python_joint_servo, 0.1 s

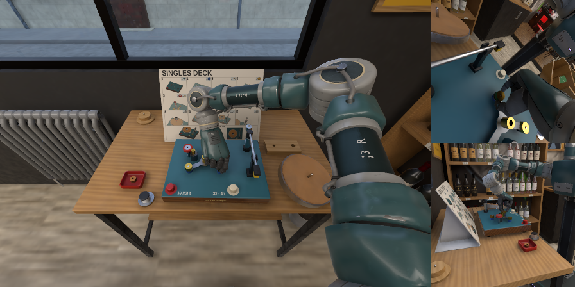R joints 103 31 -117 86 -51 98 43, 464 -127 883, 0 0 -100, -100 -8 0, 14, tips 17 28 124, 15 67 125, 7 45 63, -10 43 56, -22 42 51. Torso joints 620. Base. Camera 133 -24 1343, 68 -18 -71, -26 -97 0
arm.servo_j([1.797, 0.539, -2.038, 1.503, -0.890, 1.710, 0.757])
arm.gripper.move(0.014)
arm.move_thumb(0.017, 0.028, 0.124)
arm.move_index(0.015, 0.067, 0.125)
arm.move_middle(0.007, 0.045, 0.063)
arm.move_ring(-0.010, 0.043, 0.056)
arm.move_little(-0.022, 0.042, 0.051)
torso.move(0.620)
base.move(0.000, 0.000, 0.000)

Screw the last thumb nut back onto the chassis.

arm.servo_j([1.823, 0.466, -2.059, 1.566, -1.047, 1.797, 0.452])
arm.gripper.move(0.016)
arm.move_thumb(0.016, 0.025, 0.124)
arm.move_index(0.015, 0.069, 0.125)
arm.move_middle(0.007, 0.045, 0.064)
arm.move_ring(-0.010, 0.043, 0.057)
arm.move_little(-0.021, 0.041, 0.051)
